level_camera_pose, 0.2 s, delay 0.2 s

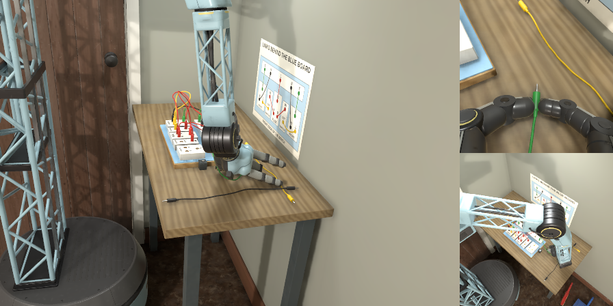R 90 607 1096, 29 70 65, 95 -14 -28, 4, tips 0 -15 158, 30 125 157, 0 12 161, -30 122 159. Camera 616, 4 44 90, 100 -8 0
R523652524529570565595486472004t500500500i500500500m500500500r500500500

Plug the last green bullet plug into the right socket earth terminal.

R523652524529570565595486472000t500512492i500492507m500478486r500493506
